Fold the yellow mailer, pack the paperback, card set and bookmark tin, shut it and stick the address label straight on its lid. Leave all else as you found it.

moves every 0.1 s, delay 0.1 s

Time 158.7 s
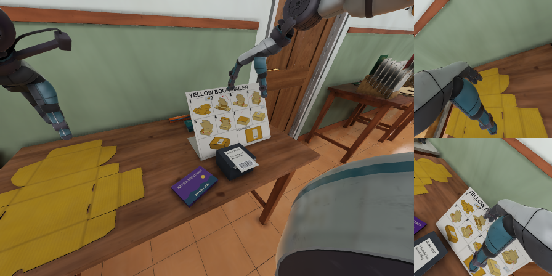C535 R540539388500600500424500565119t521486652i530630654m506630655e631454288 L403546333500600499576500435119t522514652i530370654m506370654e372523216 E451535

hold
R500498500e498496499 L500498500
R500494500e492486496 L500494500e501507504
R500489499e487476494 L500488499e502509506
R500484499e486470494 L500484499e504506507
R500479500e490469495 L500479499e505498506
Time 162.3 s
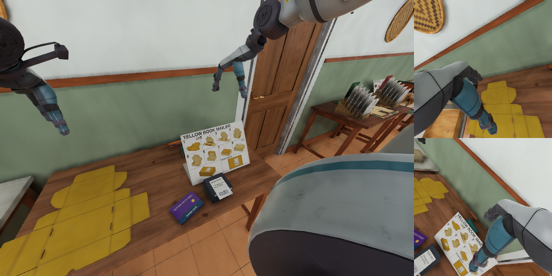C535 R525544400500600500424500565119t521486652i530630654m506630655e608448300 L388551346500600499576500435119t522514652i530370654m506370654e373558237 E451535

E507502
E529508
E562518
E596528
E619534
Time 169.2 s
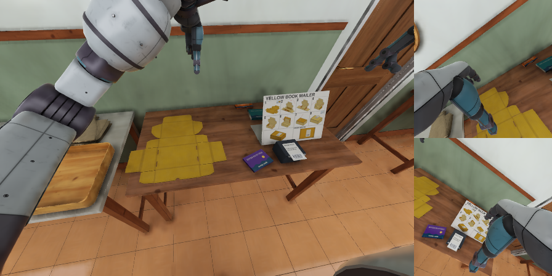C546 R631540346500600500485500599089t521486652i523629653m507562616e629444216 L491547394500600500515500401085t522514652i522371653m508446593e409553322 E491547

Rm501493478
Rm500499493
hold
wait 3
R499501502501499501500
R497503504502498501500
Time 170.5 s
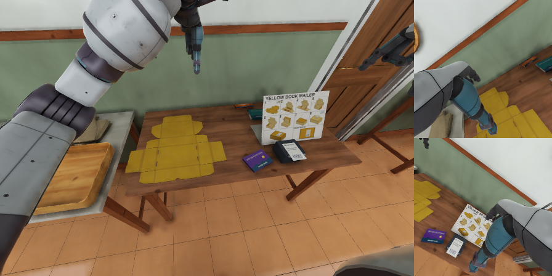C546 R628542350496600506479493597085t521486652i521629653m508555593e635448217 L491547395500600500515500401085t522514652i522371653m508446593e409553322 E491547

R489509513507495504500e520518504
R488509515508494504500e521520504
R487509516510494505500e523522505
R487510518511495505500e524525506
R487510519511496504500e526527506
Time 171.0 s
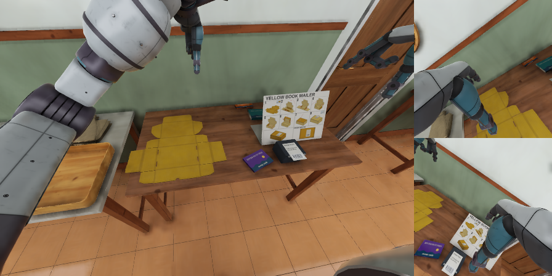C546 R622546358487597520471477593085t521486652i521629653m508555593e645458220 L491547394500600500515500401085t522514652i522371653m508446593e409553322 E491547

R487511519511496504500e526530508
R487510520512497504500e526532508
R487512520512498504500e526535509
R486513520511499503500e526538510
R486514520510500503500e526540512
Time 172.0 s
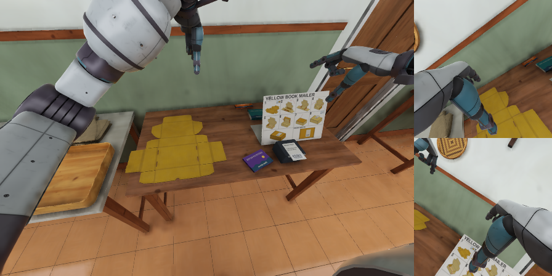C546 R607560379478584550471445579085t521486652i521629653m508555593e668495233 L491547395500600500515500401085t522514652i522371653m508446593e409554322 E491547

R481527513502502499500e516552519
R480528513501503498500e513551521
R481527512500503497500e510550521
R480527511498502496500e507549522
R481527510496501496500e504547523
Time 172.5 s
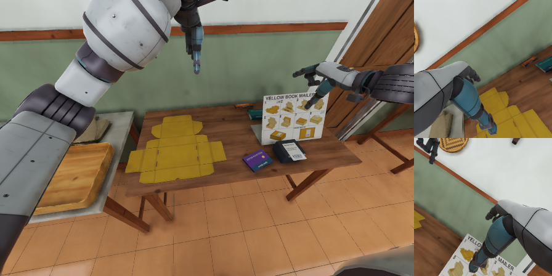C546 R598573386483583553472445579085t521486652i521629653m508555593e674520243 L491547394500600500515500401085t522514652i522371653m508446593e409553322 E491547

R480529508494499495500e502546523
R479528506493498495500e500546523
R476530503492496494500
R473528500492494494500
R471528496491492495500
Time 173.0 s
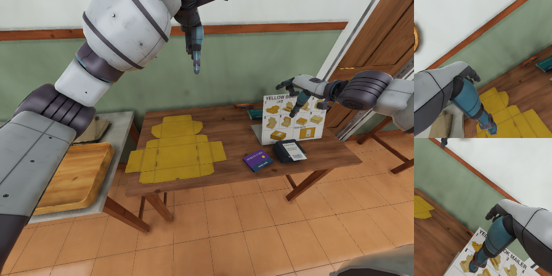C546 R587587388489590542465457583085t521486652i521629653m508555593e673542255 L491547394499600500515500401085t522514652i522371653m508446593e409553322 E491547

R468527493491490495500
R466523492491488495500
R465521489492487496500
R465518487492486497500e487533521
R465515486493485497500e486533520
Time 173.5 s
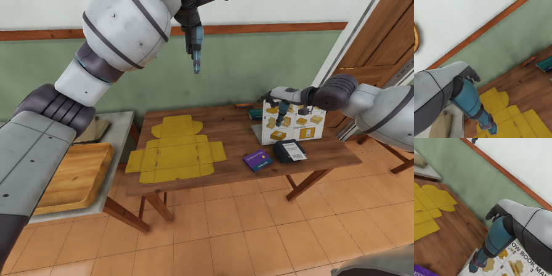C546 R571600383490596526446473580085t521486652i521629653m508555593e668560266 L491547394499600500515500401085t522514652i522371653m508446593e409553321 E491547

R466513485493484498500e485531520
R468510485494485498500e486526518
R470507485495485499500e487523516
R472505486496485499500e487521515
R475505486497486500500e487519514
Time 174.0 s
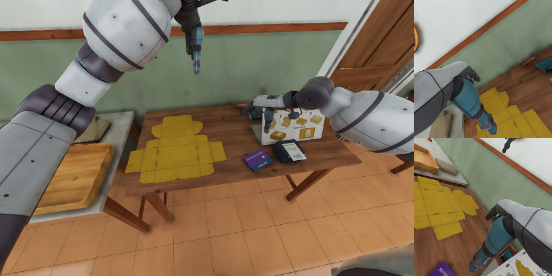C546 R554605375489598514425482564085t521486652i521629653m508555593e661573275 L491547395500600500515500401085t522514652i522371653m508446593e409553322 E491547

R477503487497488500500e489516512
R480502488498489500500e490514511
R484500490498490500500e491511509
R487500492499492501500e492510507
R490500494499494501500
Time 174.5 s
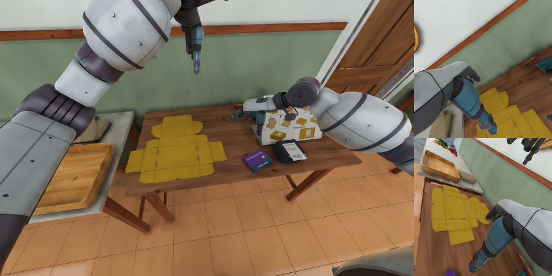C546 R544607369487599508414485548085t521486652i521629653m508555593e656580280 L491547394500600500515500401085t522514652i522371653m508446593e409553322 E491547

R493501495499496500500
hold
R499500499500499500500
hold
R500500500
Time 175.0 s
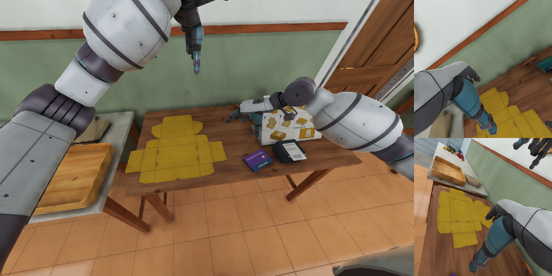C546 R541607367486599507412485544085t521486652i521629653m508555593e655581281 L491547394500600500515500401085t522514652i522371653m508446593e409553322 E491547

hold
hold
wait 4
R501507504500498500500t500503501i500490502 L490514498500506500500t500497501i500510502e478500491
R503515508500497500500t500507501i500486502 L479530495500512500500t500493501i500514502e460509481
R503522512500496500500t500510501i500485501 L466544494500517500500t500490501i500516501e450524472
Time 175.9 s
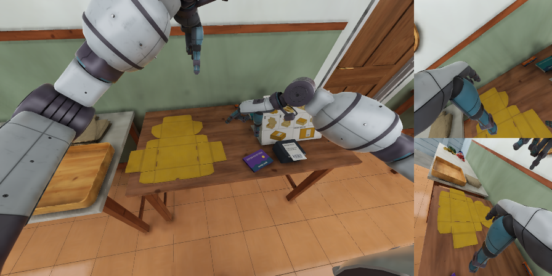C546 R541608368486599507411484543081t521487652i521624654m508555593e654582281 L489550394499600500510500400081t522513652i522376654m508446593e401554318 E491547

R502523514500495500500t500511500i500488500 L462550493500520499500t500489500i500512500e451535467
R504527515500494500500t500510500i500489500 L460554492500521499500t500490500i500511500
R505529516500494500500t500510500i500489496 L460556491500522499500t500490500i500506500
R507530517500494500500t500511500i501489490 L460556491500523500500t500489500i500505500
R506531517500493500500t500510499i502490485 L460557491499523500500t500494500
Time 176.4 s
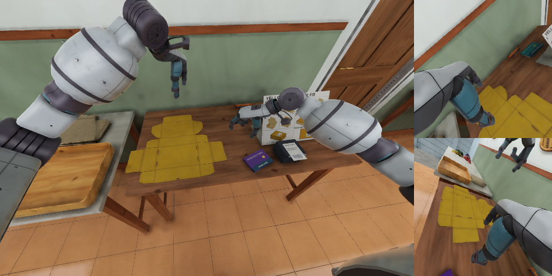C546 R544621375485599505407484534054t522504653i521602652m508555593e650589283 L471576390499600501475500403056t522496653i522394654m508446593e379572299 E491547

R506532517500493499500t500511494i503491485 L459557491499523499500t500495500
R505532517500494499500t502512486i502497492 L459557491499522499500t500499500i500503500e468521457
R504530515500494499500t502511482i501496496 L459557491500522499500t500494500i500507500m500500498
R503528513500494500500t501507487 L460557491500522500500t500498500i499500500m500500501
R502527511500495500500t500503493 L460557491500523500500m500500501e486523468
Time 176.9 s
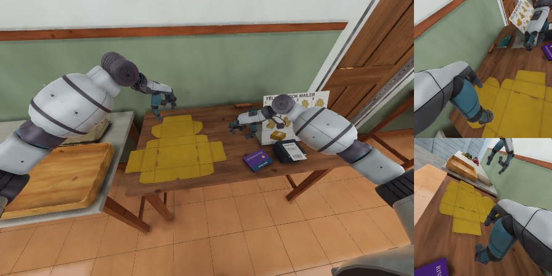C546 R546637384485599504404484523030t524522638i525592636m508555593e643597287 L451604385500600500439500420045t522489653i522400654m508446592e364583279 E491547

R502527511500496500500t500500499i500500499 L461556492499523500500i500496500m500500501e491522473
R501526509500496499500t500503499i500498499m500500499 L463556493499522499500
R500524508500497499500t500499500i500500499m500499500 L466555494500520500500
R499522506501497500500t501500500 L475554495500515500500
R500520505501498500500t500502500i500498500m500500499 L484551496500508500500
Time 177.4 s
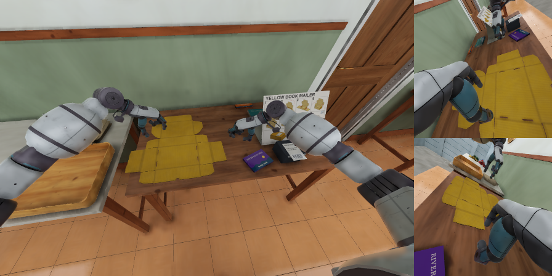C546 R546650388484599502403484516027t524525634i525590635m508554593e637602290 L432633381500600500414500448047t522488653i522396654m508446593e362592269 E491547

R500519505500498500500t501505499i501494499m500499496 L493546498500503501500
R499518504500498500500t500507498i501493498 L497542499500501501500
R499516504500498500500t500500499i500503501m500500502 L499536500
R499514503500498499500 L499530500e504508498
R499508502m500501503 L500518500
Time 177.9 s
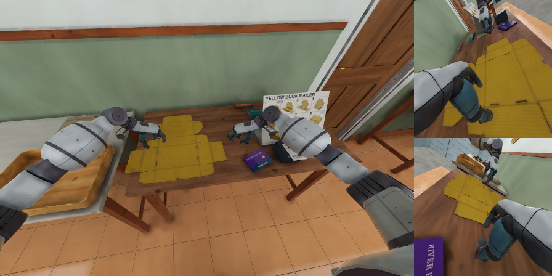C546 R546659390484599502402484512021t524529633i525587634m508554591e633606292 L429654380500600500412500452047t522488653i522396654m508446593e365599266 E491547

hold
hold
hold
hold
L503509500
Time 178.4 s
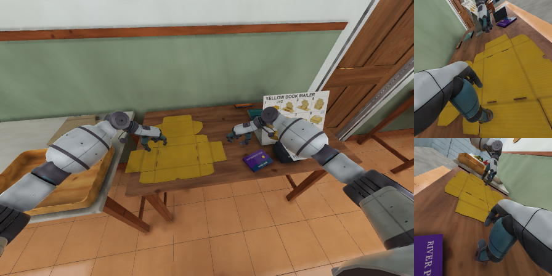C546 R546660391485599502402485511025t524527633i525590635m508554593e632606292 L429657381500600500412500452047t522488653i522396654m508446593e365600267 E491547

L505518500
L505521499
L502516500
L500512500
L500509500
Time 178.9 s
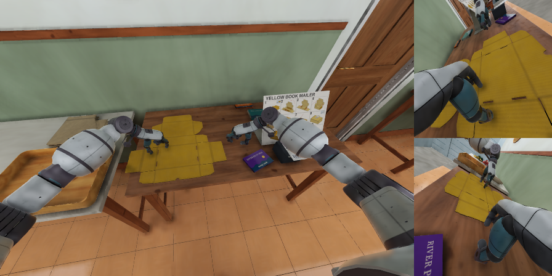C546 R546660391485599502402485511025t524527633i525590635m508554593e632606292 L431664380500600500412500452047t522489653i522396654m508446593e367603266 E491547

L504507500
L509507502t499499500
L517507504
L525507506i500495501
L531507507
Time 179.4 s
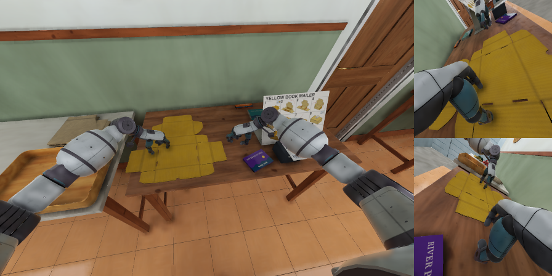C546 R546660391485599502402485511025t524527633i525590635m508554593e632606292 L435665382500600500412501452048t520491653i521400654m508446593e370604269 E491547

L533507508t501495501i500492501
L532508507i500491500e515504515
L529508507t501496500i500492500
L523508505t501495500i500492500
L517507504t501497500i500497500
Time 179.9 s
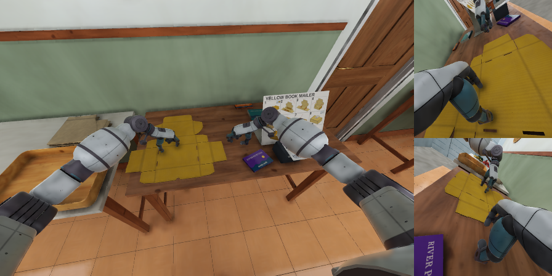C546 R546660391485599502402485511025t524527633i525590635m508554593e632606293 L449665386500600500412500452049t520491653i521397655m508446593e377606276 E491547

L509505501t501494500i500503500m500500498
L505502500t501488500i501511497m500501496
L502497500t502476498i503522495
L499490499t503465495i505532491m500500496
L491481496501501499500t503469493i504525490m500500496
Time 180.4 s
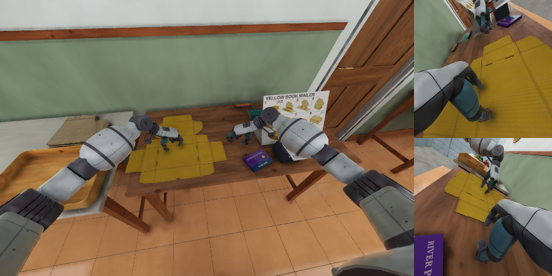C546 R546660391485599502402485511025t524527633i525590635m508554593e632606292 L452664386500600500412500452025t522475653i523413651m508446589e377606276 E491547

L479477491501501498500t502481495i503514493m500500496
L463486485502502496500t499529502i497473500m500500506
L451498480502503494500t499530497i497473497
L448506479502503494500t500522488i499481491m500499506
L466505487501502496500t501502483i500496492
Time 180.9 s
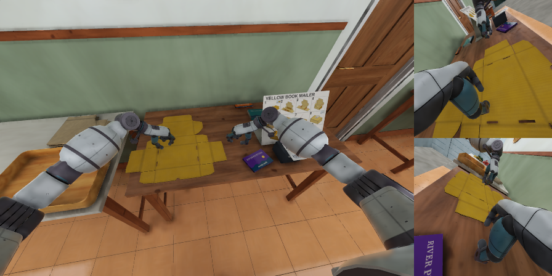C546 R546660391485599502402485511025t524527633i525590635m508554593e632606292 L437657380506600503411507455030t523477648i523408643m509446592e366603264 E491547

Lt501499490i501502495
L501501500t501497495
Lt501490497i501506499m500500498
Lt500498498i500499499m500500499
Li500500499m500500501
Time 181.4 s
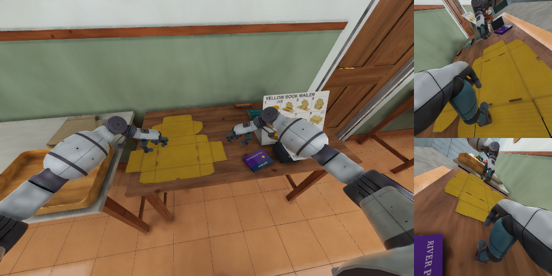C546 R546660391485599502402485511025t524527633i525590635m508554593e632606292 L431658377508600504410509456023t524471633i525411636m509446592e364603262 E491547

L499503501500499501500t500505500i500497499
R499500500 L499515507498497505500t499506505i499496504m500500501
L499523511496496508500t496508511i498492510
L500521509497497506500t496510515i497492514
L501512504t498509515i498492515
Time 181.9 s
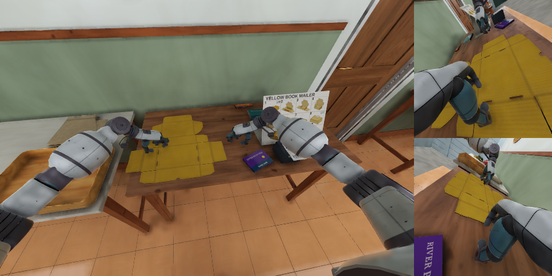C546 R546660391485599502402485511025t524527633i525590635m508554593e632606292 L430664380501600500412501453035t522480641i523403642m509446593e368604266 E491547

L504505501t502506510
L510503501t501503505i500496505
L518506503t500503501i500496502
L526507506t499503500i500496501
R500501501 L531507507t503501500i500494501
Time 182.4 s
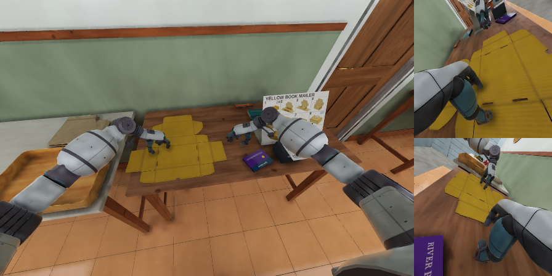C546 R546660391485599502402485511025t524527633i525590635m508554593e632606293 L435665382500600501412501452045t520489653i522401655m509446593e371605269 E491547

L533508508t504500500i500492501
L532508507499500501500t504498500i500491500
L528508506i500491500
L522508505t500497500i500490500
L515507503t499497500e507500507
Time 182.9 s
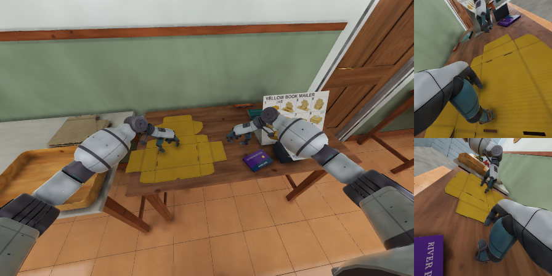C546 R546660391485599502402485511025t524527633i525590635m508554593e632606292 L449665386501600501412501452047t523490653i521398655m509446593e377608275 E491547

L509505501i500491499
L504501500t499497499i500498496
L502495500t500494493i501507490
L498487499t502489485i502512486
L488478496501501499500t502490482i503512484
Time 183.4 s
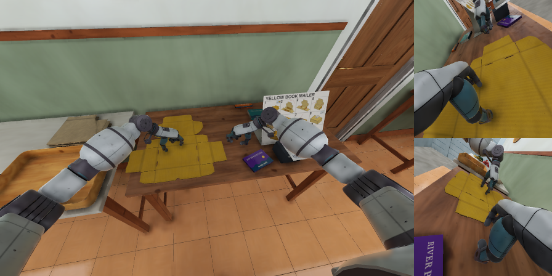C546 R546660390485599502402485511025t524527633i525590635m508554593e632606292 L452663386500600500412500452042t522484649i522399649m509446593e377606276 E491547

L476479490501501497500t501496490i501504492
L461489483502502496500t500496494i501504495
L450501479502503495500t500492496i500503501m500500499
L447506478502504494500t500499499i500499500m499500500
L450507480502504494500t500500499i500501498m500500501
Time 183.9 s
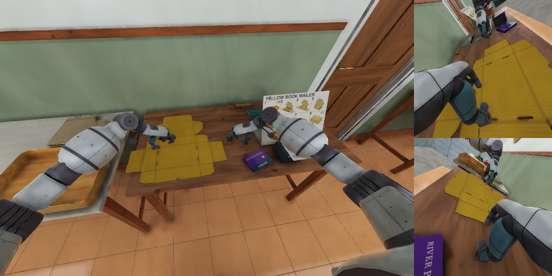C546 R546660391485599502402485511025t524527633i525590635m508554593e632606292 L435658379506600503411507455025t524473633i524409637m509446593e366604263 E491547

L456506482502503495500t501499502i501504498m500500499e481495473
L462505484502502496500t501490499i502512496m501501496
L468504487501502497500t500500499i500499500m501500500
L475504489500502498500t500503499i500497500m500500501
L486502495500501499500i499494501
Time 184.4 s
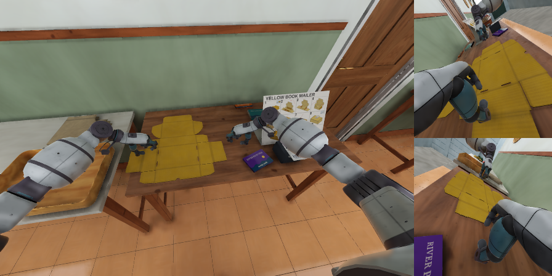C546 R546660391485599502402485511025t524527633i525590635m508554593e632606292 L416660371514599507410515460019t524470633i525413634m509446591e359602252 E491547

L496502498
hold
hold
L497502518500502500500
L495505536500504500500
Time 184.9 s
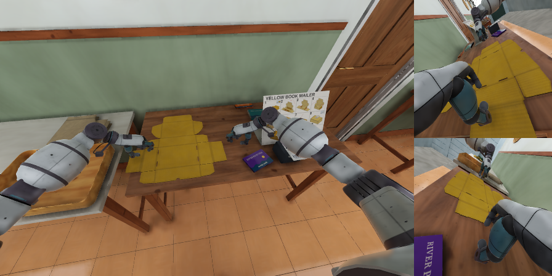C546 R546660391485599502402485511025t524527633i525590635m508554593e632606292 L413660371514599506409516461026t524474633i525410635m508446592e359602253 E491547

L494506547500505500500
L495508544500505501500
L496511534500504501500
L498516522e519498527
L499520511500501501500e512501515
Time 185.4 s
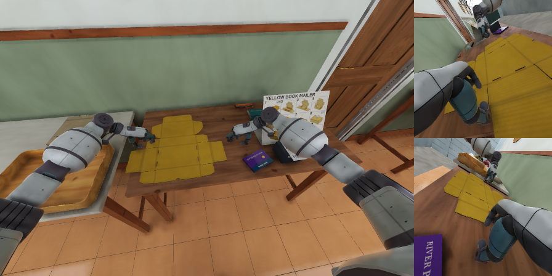C547 R546660391485599502402485511025t524527633i525590635m508554593e632606292 L411665390515599505407516468026t524474633i525410635m508446592e373603273 E491547

L500518504
L504513500
L506504501
L510503502
L513503502
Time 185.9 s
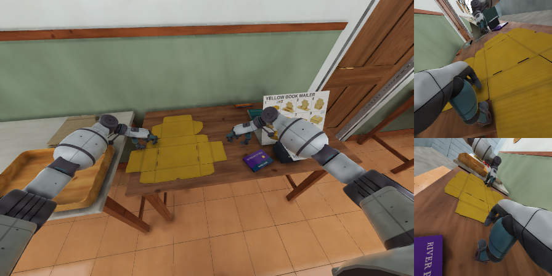C546 R546660391485599502402485511025t524527633i525590635m508554593e632606292 L412670392514599505406515469025t524474632i525410635m508446592e375604276 E491547

L517503503
L520503504t500501501
L524503505
L527503506
L528504506t500500501
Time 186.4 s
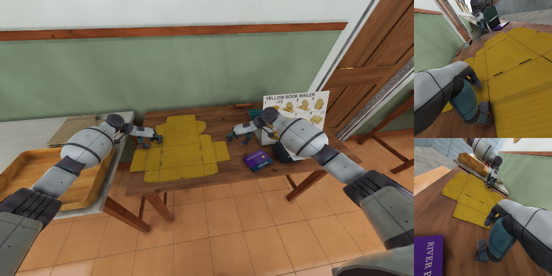C546 R546660391485599502402485511025t524527633i525590635m508554593e632606292 L421669394514599505406515469026t524474633i525410635m508446592e378605278 E491547

L528504506
L526504505t500500502e509503506
L523503505e507502505
L517503504e506502503
L513504503t501500501
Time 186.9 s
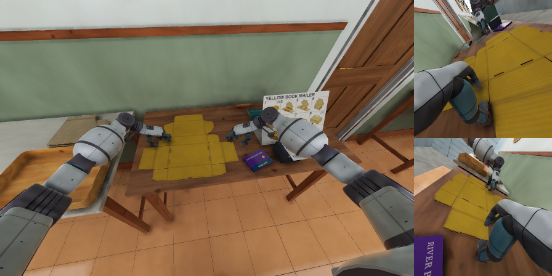C546 R546660391485599502402485511025t524527633i525590635m508554593e632606292 L433669397514599505406515469026t524474634i525410635m508446592e382606281 E491547

hold
hold
hold
R499500498 L498503499
R499500496500501501500 L494500499
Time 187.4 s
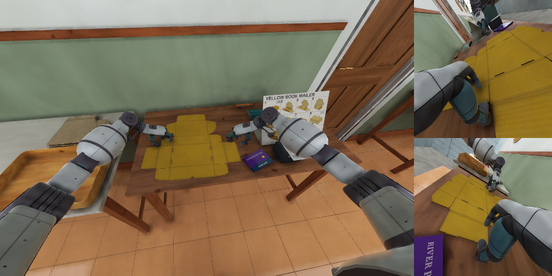C546 R545660390485599502402485511025t524527633i525590635m508554593e632606292 L435669397514599505406515469026t524474634i525410635m508446592e383606282 E491547

R499500494 L490488497
R499500494500502500500 L486476494
R498500493 L479475482501499499500t500500499
R499500493500501500500 L473485469t500500499
R499501494500501500500 L472495461499499499500
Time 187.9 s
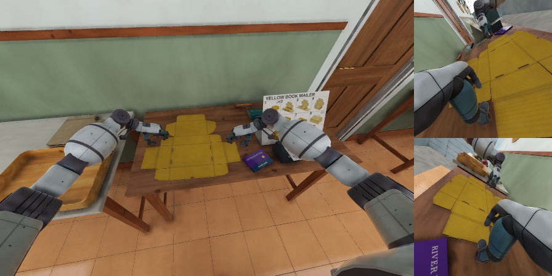C546 R545660387484599502402484513025t524527633i525590635m508554593e634606289 L426662390514599506407515468026t524474634i525410635m508446592e373605273 E491547

R498499495 L474497463499499499500e470495463
R499501495500501500500 L477499467499499500500
R499501495500502500500 L479499471500499500500
R500501495 L483499475
R499500496500501500500 L485499479
